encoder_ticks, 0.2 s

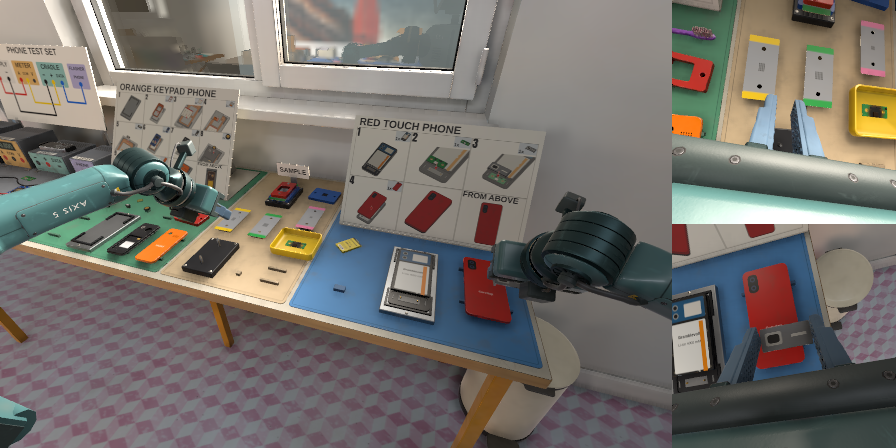R joints 73 40 -75 110 -137 83 67, 553 -143 807, 63 0 -78, 0 -100 0, 53. L joints 67 71 -68 89 -107 50 15, 589 437 800, 65 -6 -76, -9 -100 0, 17. Torso joints 224. Base. Head 17 35. Camera 114 26 1169, 78 24 -57, 29 -96 0
2875,2498,1200,3298,491,2990,2813,53,2810,2860,1274,3066,832,2619,2222,17,224,0,0,2048,2243,2444

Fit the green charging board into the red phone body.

2875,2498,1200,3298,491,2991,2814,43,2788,2897,1292,2995,944,2583,2062,17,224,0,0,2048,2242,2444
